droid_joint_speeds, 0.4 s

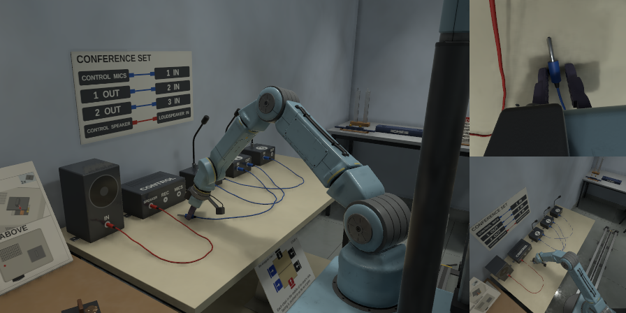R joints 21 53 17 91 -1 19 -45, 693 -72 15, 39 16 -91, 40 -92 1, 24. Torso joints 468. Base. Camera -127 803 568, 56 -78 -27, -81 -58 0

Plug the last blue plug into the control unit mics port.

[0.00, 0.00, 0.00, 0.00, 0.00, 0.00, 0.00, 0.99, 0.000, 0.000, 0.000, 0.000]
